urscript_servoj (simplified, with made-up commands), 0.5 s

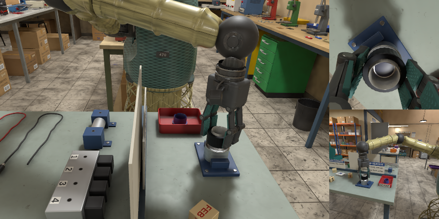R joints 109 12 72 81 110 80 -64, 800 119 944, 0 0 -100, -79 -61 0, 57. Torso joints 545. Base. Camera 1298 -52 1270, -88 6 -46, 5 100 4
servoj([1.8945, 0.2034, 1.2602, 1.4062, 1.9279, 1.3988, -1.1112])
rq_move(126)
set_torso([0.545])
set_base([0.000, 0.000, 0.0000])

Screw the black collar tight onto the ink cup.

servoj([1.9656, 0.1786, 1.1511, 1.4145, 2.0161, 1.3147, -0.0729])
rq_move(138)
